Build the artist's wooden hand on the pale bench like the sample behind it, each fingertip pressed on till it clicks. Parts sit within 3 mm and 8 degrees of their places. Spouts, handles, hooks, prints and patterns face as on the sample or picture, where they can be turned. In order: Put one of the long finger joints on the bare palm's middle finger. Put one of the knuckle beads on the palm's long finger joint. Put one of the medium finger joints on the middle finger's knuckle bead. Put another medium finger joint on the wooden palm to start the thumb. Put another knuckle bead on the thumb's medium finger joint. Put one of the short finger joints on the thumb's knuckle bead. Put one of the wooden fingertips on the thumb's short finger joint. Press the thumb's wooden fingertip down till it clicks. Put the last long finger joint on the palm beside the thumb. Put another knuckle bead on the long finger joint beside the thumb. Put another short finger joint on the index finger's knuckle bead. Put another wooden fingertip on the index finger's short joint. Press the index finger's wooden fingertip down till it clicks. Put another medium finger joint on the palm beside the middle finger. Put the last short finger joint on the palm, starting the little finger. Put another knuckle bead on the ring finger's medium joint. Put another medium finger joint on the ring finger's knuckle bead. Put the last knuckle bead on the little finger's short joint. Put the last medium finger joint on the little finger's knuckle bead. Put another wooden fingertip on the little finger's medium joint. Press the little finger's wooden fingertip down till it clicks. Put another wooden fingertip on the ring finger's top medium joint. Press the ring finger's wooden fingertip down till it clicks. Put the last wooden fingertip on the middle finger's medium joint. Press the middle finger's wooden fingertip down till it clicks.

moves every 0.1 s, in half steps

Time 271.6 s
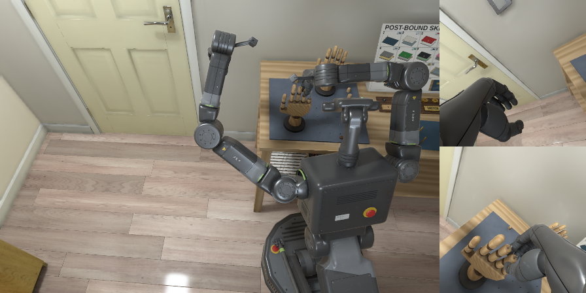C555 R579727470501600505499495600010t515535625i521560627m503559628r487569622l472572609e657692449 L498704482500600500516500401029t515475624i521431625m504431625r488430622l472428609e484715412

R502476496t501501500i500502500m500502500r500502500l500502500
R502460496t500500499i500503500m500502500r500503500l500503500
R503450498t500498500i500503500m500503500r500503500l500504500e494484483
R511456498500504500500t500494500i499506499m500507499r500506500l500506500
R519472497500510500500t500490500i500508499m501510498r500509500l500509500
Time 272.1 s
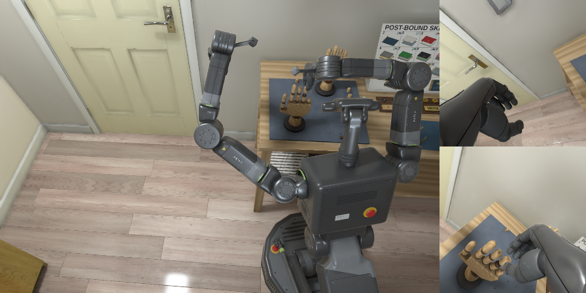C555 R580718470501600505500495600017t515532625i521565627m503564628r487573622l472576609e657689446 L498704482500600500516500401029t515475624i521431625m504431625r488430622l472428609e484715412

R536502496500520500500t500493500i500505499m501506498r500507500l500506500
R550530496500528500500t500496500r500502500l500501500
R559560495498534501500i500499500r500498500l501497500
R563578495498538501500i500499500m500499500r500496500l501496500
R562590493498540501500r500495500l500496500e526516514
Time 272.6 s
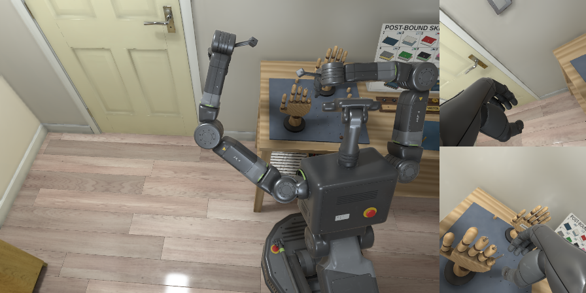C555 R592728469502600504525496597029t515525625i521569626m504570626r487578622l473579609e663690447 L499704482500600500516500401029t515475624i521431625m504431625r488430622l472428609e484715412

R558596491498540501500r500495500l500496500e520516516
R557600485498540501500r500496500l500496500e516518518
R557598478497540502500r500496500l500496500e512518519
R560590468497540502500r500496500l500496500e511516514
R564580459498540501500e513512509
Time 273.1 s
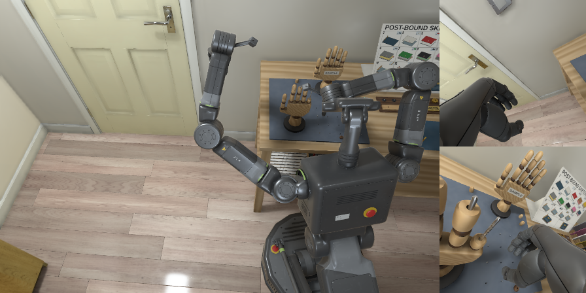C555 R606754465501600501557498582029t515525625i521569626m504569626r487571622l472573609e669694451 L498704482500600500516500401029t515475624i521431625m504431625r488430622l472428609e484715412

R564564452498540501500r500499500e514506503
R563554450498540501500
R561544451498540501500
R558544453498536501500
R544540465498528501500
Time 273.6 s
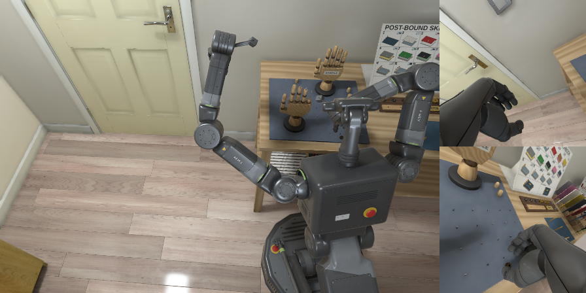C555 R622768452500600500581500558029t515525625i521569626m504569626r487569622l472572609e673695451 L498704482500600500516500401029t515475624i521431625m504431625r488430622l472428609e484715412

R526532478500518500500
R512520490
hold
hold
hold
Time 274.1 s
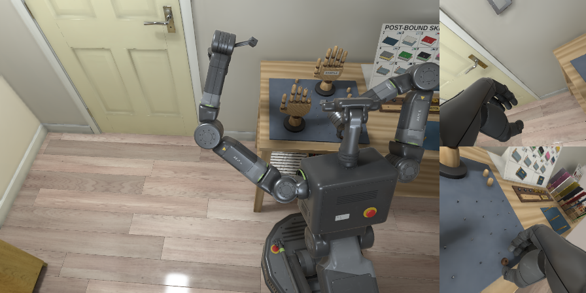C555 R625773450500600501586500551029t515525625i521569626m504569626r487569622l472572609e672696452 L498704482500600500516500401029t515475624i521431625m504431625r488430622l472428609e484715412

R503506498
R503516498498500501500e493504504
R502522496
R501518497
R502512499
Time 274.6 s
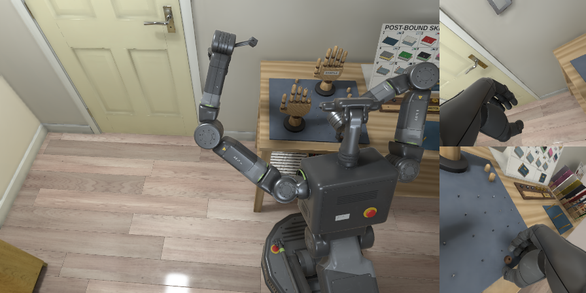C555 R625777450500600500586500551029t515525625i521569626m504569626r487569622l472572609e671696453 L498704482500600500516500401029t515475624i521431625m504431625r488430622l472428609e484715412

hold
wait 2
Rt501509500i501496500m499496501
hold
Rt501509500m500496501
Ri500496500m500496500
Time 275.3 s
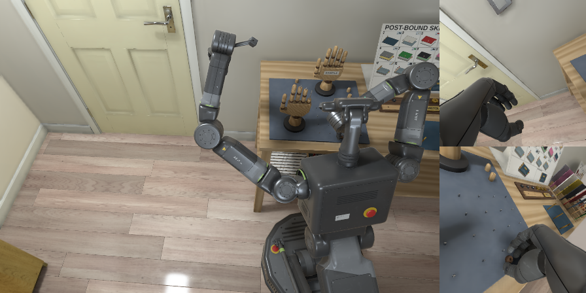C555 R625778450500600500586500551017t516534625i522566626m503565627r487569622l472572609e671697453 L498704482500600500516500401029t515475624i521431625m504431625r488430622l472428609e484715412

Rt500503500m501496501
Ri500496500m500496501
Ri500496500m500495500
Rm500494499
Rt499501499i499496500m501494498
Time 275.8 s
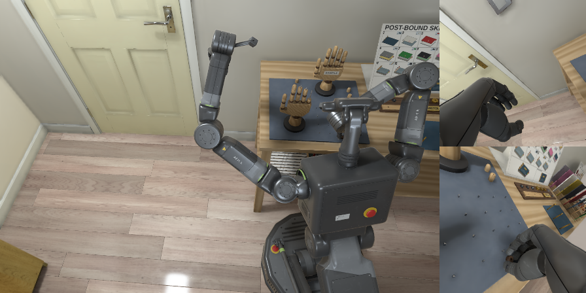C555 R625778450500600500586500551010t516536625i522561626m503560628r487569622l472572609e671697453 L498704482500600500516500401029t515475624i521431625m504431625r488430622l472428609e484715412

Rt499501499
Rt498501499i499496500
Rt498504498i500495499m500496498
Rt499507498
Rt500511497m500495499
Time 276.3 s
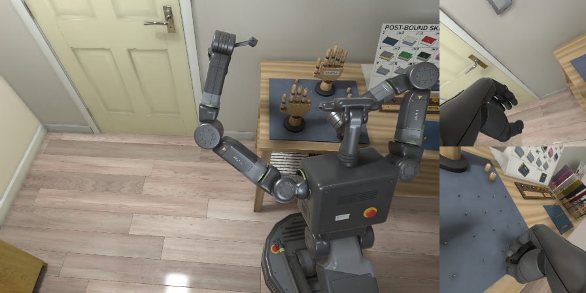C555 R625778450500600500586500551009t514534624i521557626m504558627r487569622l472572609e671697453 L498704482500600500516500401029t515475624i521431625m504431625r488430622l472428609e484715412

hold
hold
Rt499503500
Rt499505500
Rt499508499
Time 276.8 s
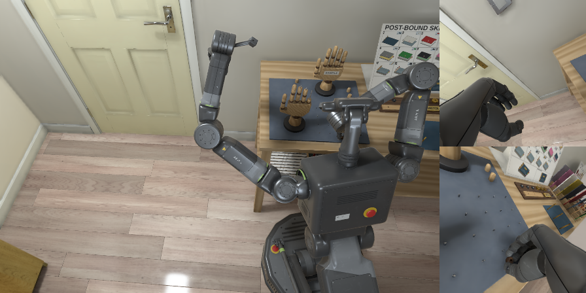C555 R625778450500600500586500551009t514534625i521557626m504557627r487569622l472572609e671697453 L498704482500600500516500401029t515475624i521431625m504431625r488430622l472428609e484715412

Rt500511497
hold
Rt499508497
hold
hold
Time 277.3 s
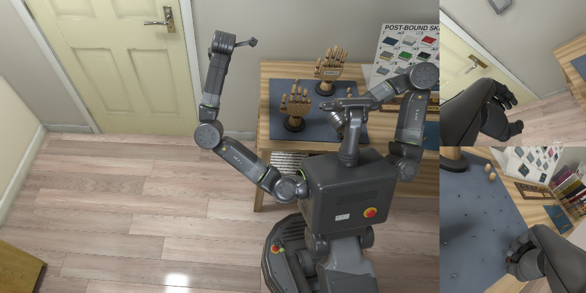C555 R625778450500600500586500551008t514535625i521558626m504557628r487569622l472572609e671697453 L498704482500600500516500401029t515475624i521431625m504431625r488430622l472428609e484715412

hold
hold
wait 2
Rt498492500i500504500m500504500
Rt499493499i499504500
Rt499493499
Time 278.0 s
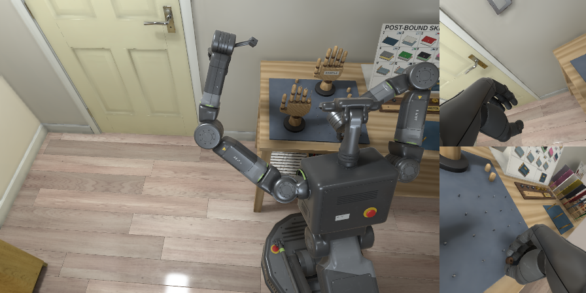C555 R625778450500600500586500551015t512530625i521560626m504559627r487569622l472572609e671697453 L498704482500600500516500401029t515475624i521431625m504431625r488430622l472428609e484715412

Rt499491500i500505501m501504500
Rt499495501i501505501m501504500
Rt499498500m500505500
Rt499501500m499504501
Rm499502501
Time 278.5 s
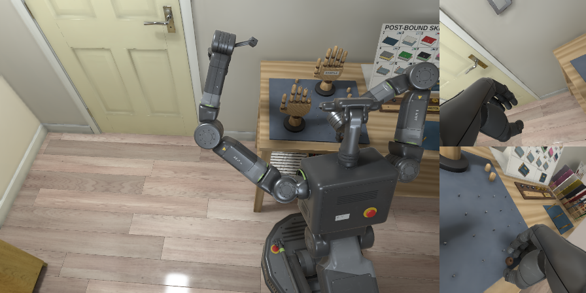C555 R625778450500600500586500551027t511524624i522566627m504565627r487569622l472572609e671697453 L498704482500600500516500401029t515475624i521431625m504431625r488430622l472428609e484715412

Rt500501500
hold
Rm499500501
hold
Rt504503500i499500498m500501498r500497500l500497500
R501500494t504500500i499503498m501506497r500500499l500499500
R502500492r500501500l500501500
R501498494t501499500m500503499
Rl500501500
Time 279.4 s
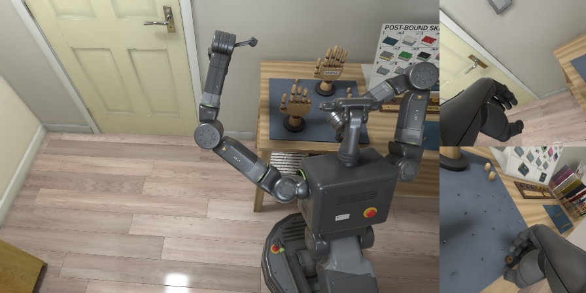C555 R625778449500600500586500551030t515525624i521569625m504570625r487569622l472571609e670697453 L498704482500600500516500401029t515475624i521431625m504431625r488430622l472428609e484715412

hold
hold
Rt501508501i501496501m500496501
hold
Rt501509500m500496501
Rt501506499i500496500m500496501
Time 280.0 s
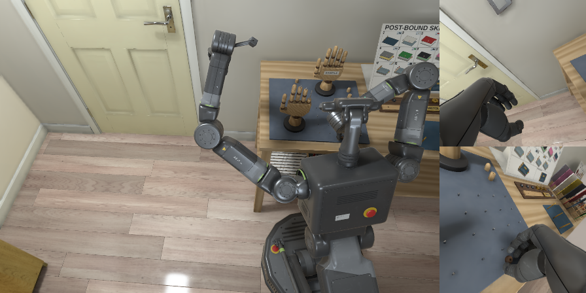C555 R625778449500600500586500551017t516533625i522565626m504565626r487570622l472572609e670697453 L498704482500600500516500401029t515475624i521431625m504431625r488430622l472428609e484715412

Rt500504499i500496500m500496500
Ri500496500m500496500
Ri500496500m500496500
Rt500501500i500495499m500496500
Rt500503499i499495499m500495499
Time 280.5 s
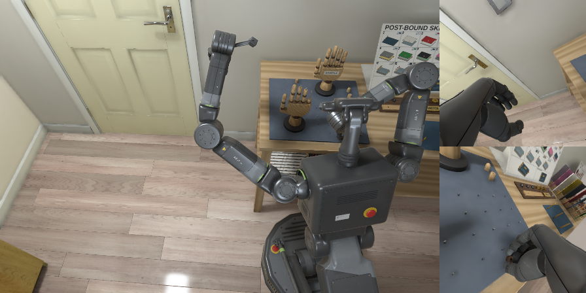C555 R625778449500600500586500551010t516535625i522560626m504559627r487570622l472572609e670697453 L498704482500600500516500401029t515475624i521431625m504431625r488430622l472428609e484715412

Rt500505499i499494499m500495500
Rt500508498m501495499
Rt499509498
Rt499509497
hold
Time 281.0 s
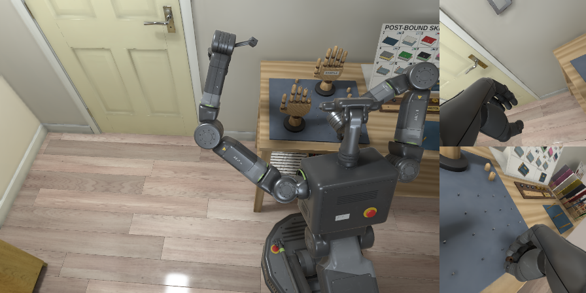C555 R625778449500600500586500551008t515535625i521559627m504558627r487570622l472572609e670697453 L498704482500600500516500401029t515475624i521431625m504431625r488430622l472428609e484715412

hold
hold
R502490499
R502480499
R495464503500496500500
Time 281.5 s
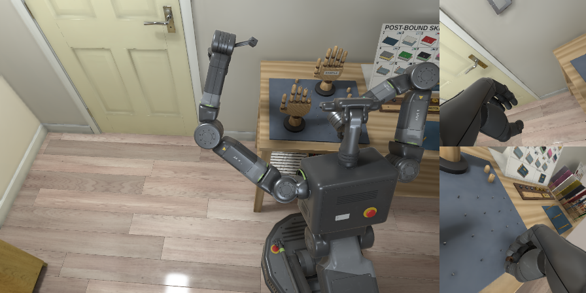C555 R625775449500600500586500552008t515536624i521559627m504558627r487570622l472572609e671696452 L498704482500600500516500401029t515475624i521431625m504431625r488430622l472428609e484715412

R484452512500490500500
R465442527500480500500
R449440542500472500500e490494495
R440438548500466500500
R442438547503464501500
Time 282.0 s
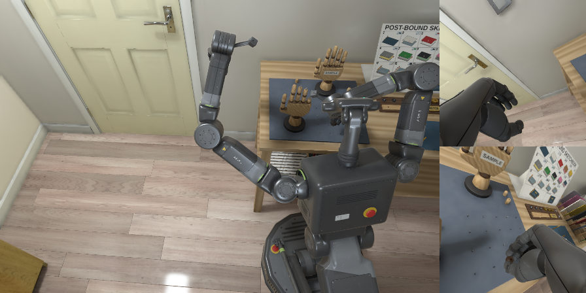C555 R613761458500600499572501569008t515536624i521559627m504558627r487570622l472572609e670694450 L498704482500600500516500401029t515475624i521431625m504431625r488430622l472428609e484715412

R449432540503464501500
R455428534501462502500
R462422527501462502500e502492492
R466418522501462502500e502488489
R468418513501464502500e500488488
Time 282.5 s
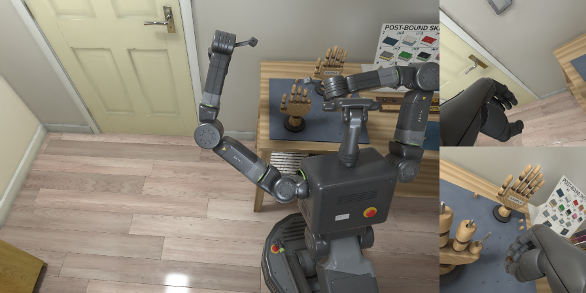C555 R602741466500600499546501589008t515536624i521559627m504558627r487570622l472572609e670693449 L499704482500600500516500401029t515475624i521431625m504431625r488430622l472428609e484715412

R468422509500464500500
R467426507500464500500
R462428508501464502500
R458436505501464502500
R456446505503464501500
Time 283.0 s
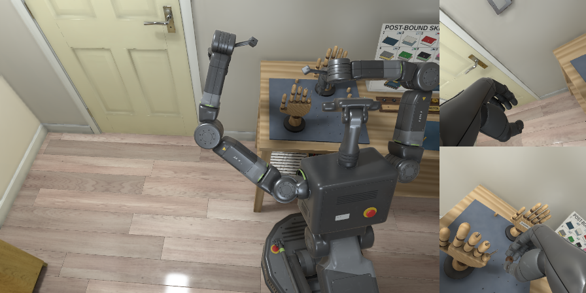C555 R592724469500600499516501599008t515536624i521559627m504558627r487570622l472572609e667691448 L498704482500600500516500401029t515475624i521431625m504431625r488430622l472428609e484715412

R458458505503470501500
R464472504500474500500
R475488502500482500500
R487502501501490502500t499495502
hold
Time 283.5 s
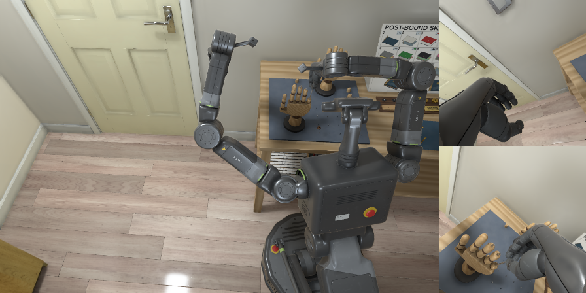C555 R585719470500600500499500600000t515542623i521555626m504554626r487570622l472572609e662691448 L498704482500600500516500401029t515475624i521431625m504431625r488430622l472428609e484715412

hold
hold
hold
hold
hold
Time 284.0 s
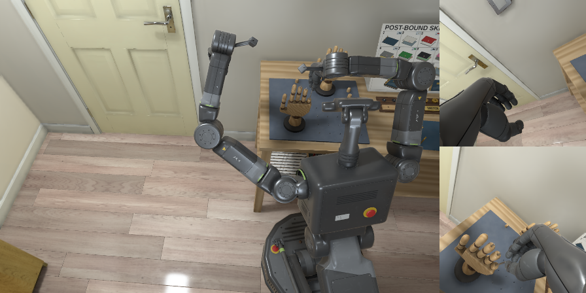C555 R585720470500600500499500600002t514537624i521554626m504554626r487570622l472572609e662691449 L498704482500600500516500401029t515475624i521431625m504431625r488430622l472428609e484715412

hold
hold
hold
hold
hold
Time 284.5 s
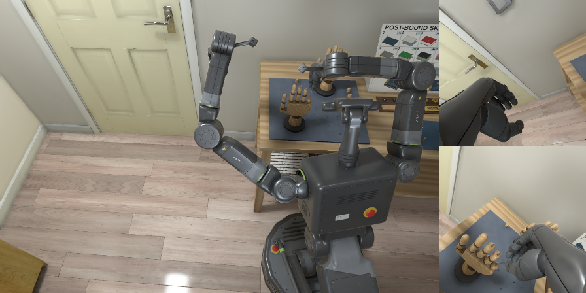C555 R585720470500600500499500600002t514537624i521554626m504554626r487570622l472572609e662691449 L498704482500600500516500401029t515475624i521431625m504431625r488430622l472428609e484715412

Rt501496500i500506500m500507500r500492500l500492500 L492512498t500506500i500495500m500494500r500495500l500495500
R503494498t501490500i500512500m500512500r500497500l500497500 L481530496498500501500t500511500i500489500m500489500r500489500l501491500
R509486499t501488500i500513500m500513500r500501500l500502500 L463556495497500499500t500516500i500485500m500484500r500485500l500485500
R522480500 L453572494496502498500t500517500i500483500m500483500r500483500l500485499
R550484501500502500500r500503500 L447588491494502499500t500518500i500483500m500483500r500483500l500486497
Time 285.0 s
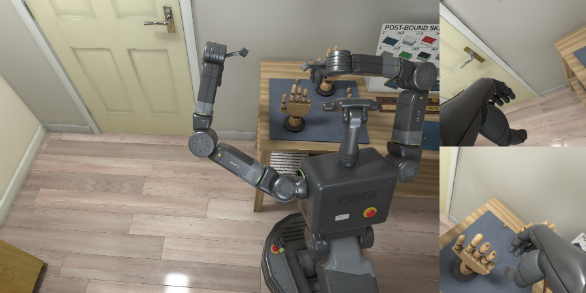C555 R587717470500600500499500600028t515525625i521568625m504568625r487569622l472571609e664691448 L490717481501600498515497401067t515494625i521412626m504412625r488411622l472410609e479723408

R578492502t500499500 L446594487496504500500t500518499i500483499m500483500r500483500l500488496
R602500503500504500500 L449598483496504500500t500516498i500488499m500484500l500489495e463560450
R610504505500504500500 L450596482494506499500i500491499m500490500r500491500l500491496e469552448
R613506506500504500500 L453598478494508499500r500494500l500495497e471548447
R614506507500504500500 L453602475493508500500
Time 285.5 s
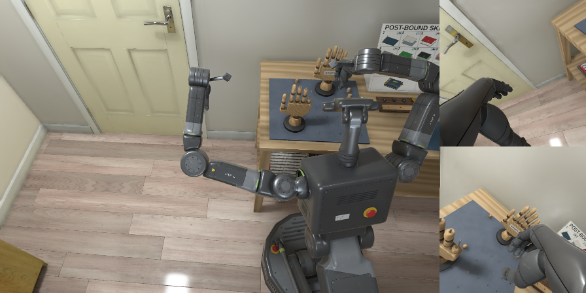C555 R613718472499600500502500600029t515525625i521568625m504568626r487569622l472572609e685696447 L477743477501600493510493401096t515512623i521394624m504394625r487393622l472396602e470737396

R611506507499506498500 L459600474494508499500
R611504507e586538475 L463600472494510499500
R610504505500504500500e583540470 L468604468494512499500
R600502504500504500500e573540472 L471602466494512502500
R578502502 L475600464496512500500
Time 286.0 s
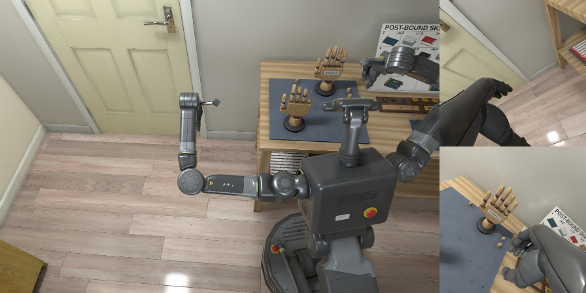C555 R640720473499600500506500600029t515525625i521568625m504568626r487569622l472572609e708706441 L467769469500599487500487401096t515512623i521394624m504394625r487393622l472395602e467747381

R553502501499502498500 L477604460496514500500
R526500500 L481606460494516499500
R510498501 L485604458494516502500
L491604453494518502500
L497602452496520500500
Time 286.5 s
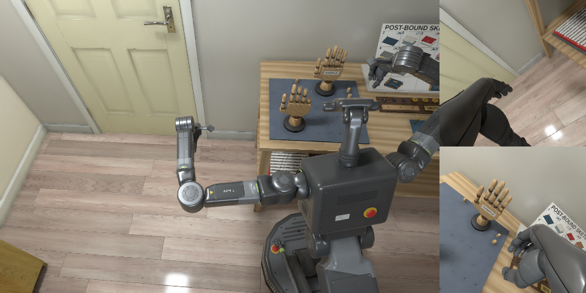C555 R645720474500600500507500600029t515525625i521568625m504568626r487569622l472572609e712709439 L463797458497598482486482403096t515512623i521394624m504394625r487393622l472395602e467751368

L504602450496520500500
L506598451497520502500
L513598446497522502500
L519596445496524500500e504502476
L527594442497526499500e501506480
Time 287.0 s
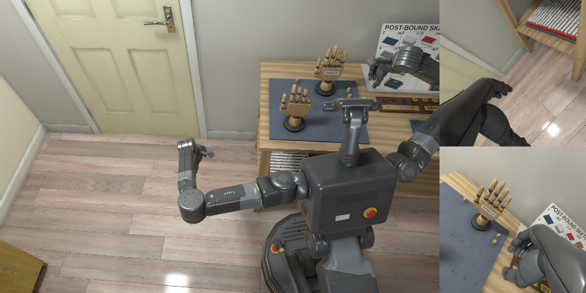C555 R645720474500600500507500600029t515525625i521568625m504568626r487569622l472572609e712710439 L466823445493598479467478408096t515512623i521394624m504394625r487393622l472395602e468751360

L533594443498526501500
R502496496 L539588442498526501500
L545588440498528501500
L552584440498530501500
L558580442500530500500
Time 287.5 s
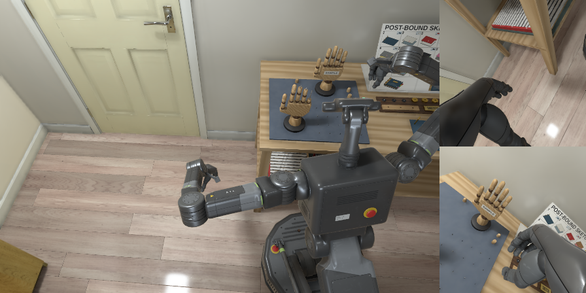C555 R645720474500600500507500600029t515525625i521568625m504568626r487569622l472572609e712709439 L476846430487597480445476420096t515512623i521394624m504394625r487393622l472395602e469751357

L565574442500530500500
L572572442500530500500
L576566444502530499500
L581562445502530499500
L585556448502530499500
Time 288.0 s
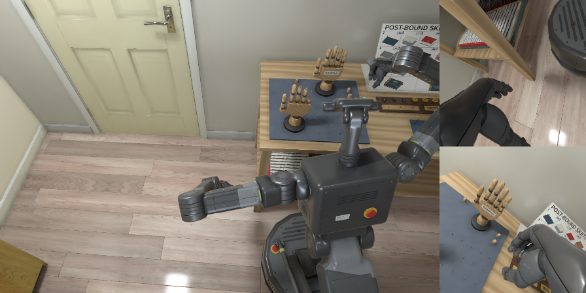C555 R645720474500600500507500600029t515525625i521568625m504568626r487569622l472572609e712709439 L495864416483597485426477437096t515512623i521394624m504394625r487393622l472395602e468753361

L589552450501530497500
L593548452502530496500
L597546454502530496500
L601540457502528496500
L603536460502528496500
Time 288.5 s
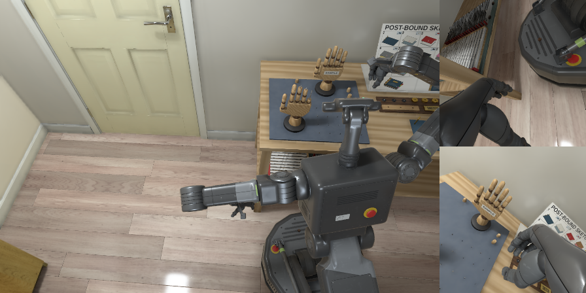C555 R645720474500600500507500600029t515525625i521568625m504568626r487569622l472572609e712709439 L519877404483598491411480458096t515512623i521394624m504394625r487393622l472395602e467762372

L604532462504528495500e510562546
L606532465503528493500
L606528470503528493500
L608526471501526494500
L609524473503526493500
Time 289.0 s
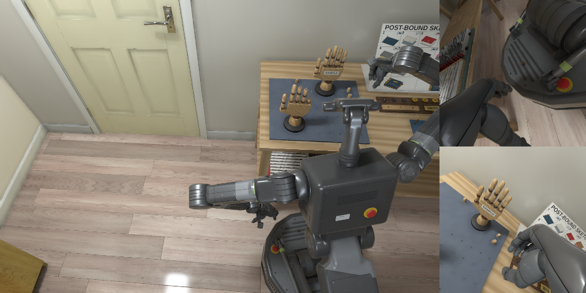C555 R645720474500600500507500600029t515525625i521568625m504568626r487569622l472572609e712709439 L547885396486599497403486481096t515512623i521394624m504394625r487393622l472395602e472780382

L608522476502524492500
L610522479502524492500
L609522485502522492500
L610522486502522492500
L607524489501520490500
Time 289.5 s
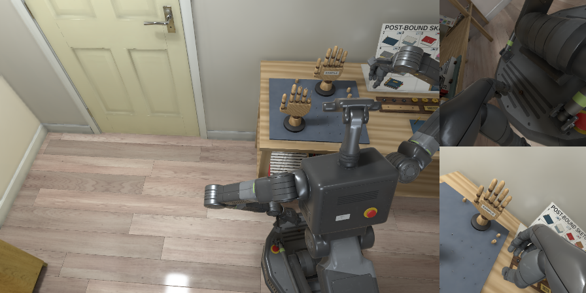C555 R645720474500600500507500600029t515525625i521568625m504568626r487569622l472572609e712709439 L575891392493600500400493501096t515512623i521394624m504394625r487393622l472395602e485802391

L603528491499518491500e575564550
L596534493499514491500e575558547
L570534498499510491500e560542530
L542530499e539528513
L517516501501502497500
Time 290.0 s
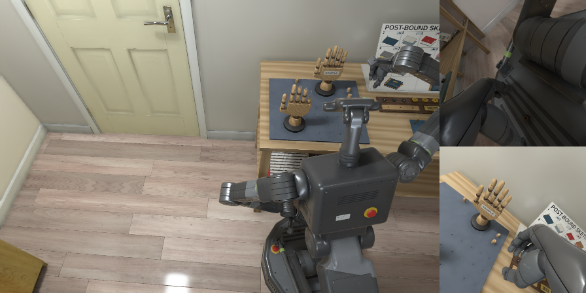C555 R645720474500600500507500600029t515525625i521568625m504568626r487569622l472572609e712709439 L594900391499600500401499510096t515512623i521394624m504394625r487393622l472395602e501815400

L506504498501500497500
hold
hold
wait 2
L497500499
R496498498 L496500500
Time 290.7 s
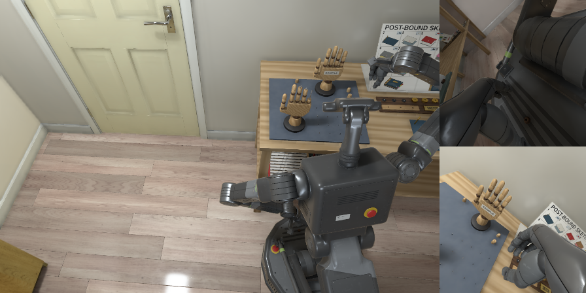C555 R645720474500600500507500600029t515525625i521568625m504568626r487569622l472572609e712709439 L594900391500600500401500510096t515512623i521394624m504394625r487393622l472395602e502815400

hold
hold
hold
hold
hold
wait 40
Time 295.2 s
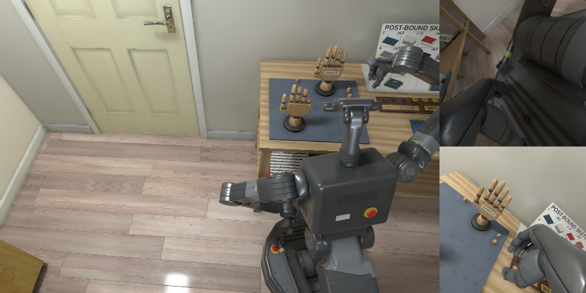C555 R645720474500600500507500600029t515525625i521568625m504568626r487569622l472572609e712709439 L594900391500600500401500510096t515512623i521394624m504394625r487393622l472395602e501815400

hold
hold
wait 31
L500512500
L498528501
L499540503
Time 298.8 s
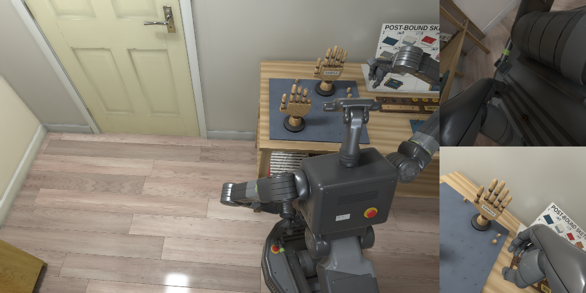C555 R645720474500600500507500600029t515525625i521568625m504568626r487569622l472572609e712709439 L593904391500600500401500510096t515512623i521394624m504394625r487393622l472395602e502816400

L498544504
L499540503
L498534501
L500520500
hold
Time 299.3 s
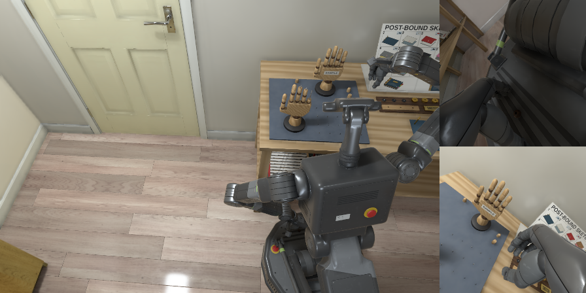C555 R645720474500600500507500600029t515525625i521568625m504568626r487569622l472572609e712709439 L593912392500600500401500510096t515512623i521394624m504394625r487393622l472395602e507818401

hold
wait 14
Lt500503499i501494498m500492498r500496498
hold
Li501495498m500492498
Li500497499m500495499
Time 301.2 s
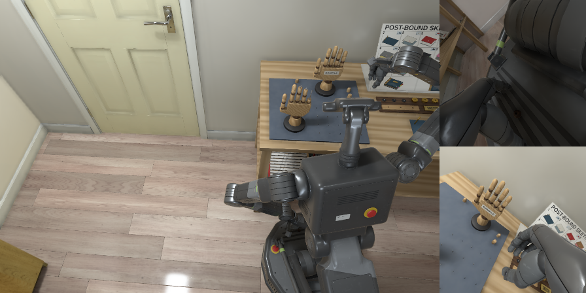C555 R645720474500600500507500600029t515525625i521568625m504568626r487569622l472572609e712709439 L593912392500600500401500510096t515515622i522390622m504386624r487389620l472395602e507818400

Li500496499
Li500496498m500497500
Li500496498m500497500
Li500498499
Li500499500
hold
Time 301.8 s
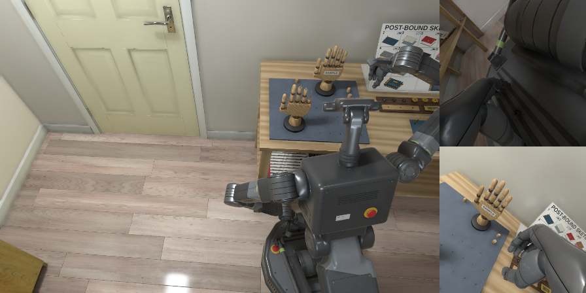C555 R645720474500600500507500600029t515525625i521568625m504568626r487569622l472572609e712709439 L593912392500600500401500510096t515516622i522384620m504380623r487389620l472395602e507818400

hold
L499502498
L499504498
L499504498
hold
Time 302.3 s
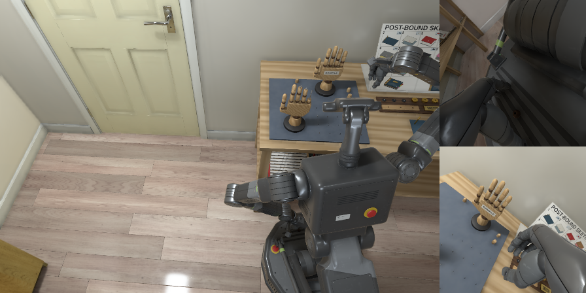C555 R645720474500600500507500600029t515525625i521568625m504568626r487569622l472572609e712709439 L593913392500600500401500510096t515516622i522386621m504380623r487389620l472395602e507819400

hold
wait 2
Lt500492503i500506503m500508503r500508502l498503502
Lt498492502i500508504r499508503l498507504
Lt497482503i501508503m499509502r498508502l498507504
Lt498484503i501508503m499509502r499508502l498507503
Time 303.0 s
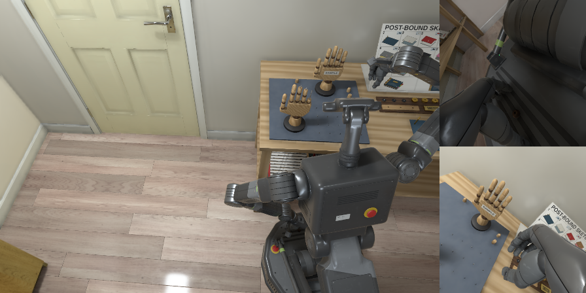C555 R645720474500600500507500600029t515525625i521568625m504568626r487569622l472572609e712709439 L593913392500600500401500510095t512502625i522395624m503390626r486398623l470402606e507819400

Lt499487502i500508503m499509502r500508502l498507503
Lt500492501i500508502m500509501r500508501l499507503
Lt501494500i500508502m500509501r500508501l501507502
Lt501493500i500508502m500509501r500508501l501504501
Lt501492499i499508501m500509500r501508500
